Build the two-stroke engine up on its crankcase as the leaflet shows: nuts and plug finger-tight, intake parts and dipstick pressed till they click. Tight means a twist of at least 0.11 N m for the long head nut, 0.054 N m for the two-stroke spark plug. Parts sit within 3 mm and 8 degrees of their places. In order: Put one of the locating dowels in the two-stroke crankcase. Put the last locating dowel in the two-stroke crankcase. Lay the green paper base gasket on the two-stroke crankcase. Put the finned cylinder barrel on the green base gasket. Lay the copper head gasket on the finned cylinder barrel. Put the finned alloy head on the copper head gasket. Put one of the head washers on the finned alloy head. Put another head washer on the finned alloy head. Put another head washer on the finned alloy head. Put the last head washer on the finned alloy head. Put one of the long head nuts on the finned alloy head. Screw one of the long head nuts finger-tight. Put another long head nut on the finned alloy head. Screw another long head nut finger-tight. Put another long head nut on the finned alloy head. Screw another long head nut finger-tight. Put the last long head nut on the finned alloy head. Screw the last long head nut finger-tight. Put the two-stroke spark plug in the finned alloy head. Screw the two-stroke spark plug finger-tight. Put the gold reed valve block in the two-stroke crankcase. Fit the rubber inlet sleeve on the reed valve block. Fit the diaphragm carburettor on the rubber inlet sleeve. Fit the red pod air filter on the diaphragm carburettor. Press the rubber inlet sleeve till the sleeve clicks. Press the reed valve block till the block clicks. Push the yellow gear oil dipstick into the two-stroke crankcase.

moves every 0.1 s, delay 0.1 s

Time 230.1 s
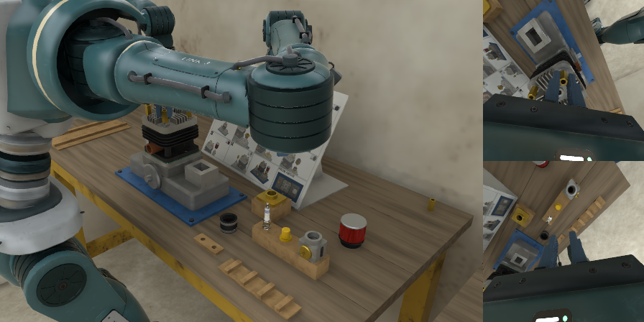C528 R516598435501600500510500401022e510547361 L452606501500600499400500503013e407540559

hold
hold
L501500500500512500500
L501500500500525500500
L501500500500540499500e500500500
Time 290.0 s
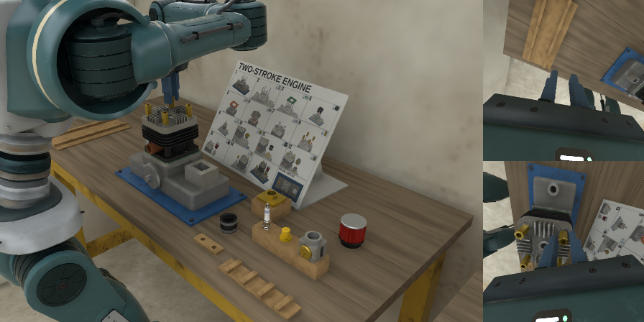C528 R453606526500600500524500597021e499547467 L376599581500600500583500445022e312550543

R500499500501455500500
R500500500501468500479
R500500500500482500500
hold
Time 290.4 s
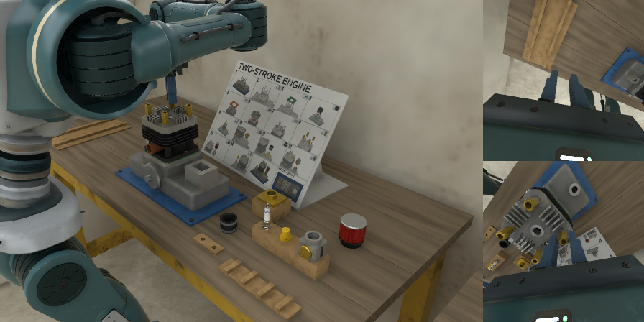C528 R453606526500600500465500594015e499547467 L376599581500600500583500445022e312550543

hold
R500500500500502500500
R500500500500512500500
R500500500500525500500
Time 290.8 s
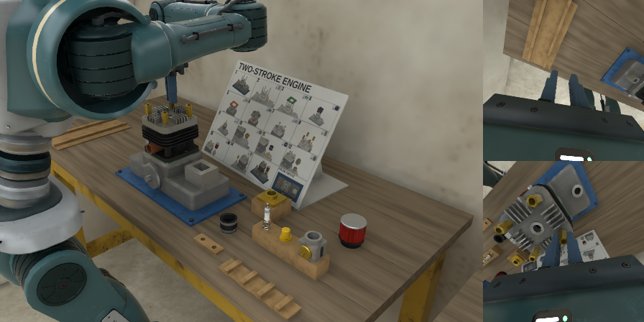C528 R453606526500600500466500594013e499547467 L376599581500600500583500445022e312550543

R500500500500539500500e499498501
R500500500500550500500
R500500500500555500500e499498501
R500500500500557500500
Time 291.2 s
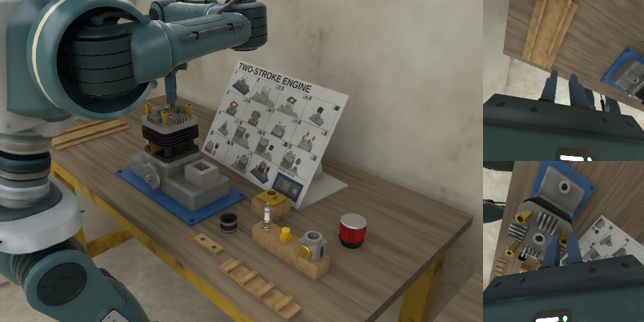C528 R453606526500600500527500596013e499547467 L376599581500600500583500445022e312550543

R500500500500556500500e499497501
R500500500499556500500
R500500500499556500500
R500500500500557500500e499498501
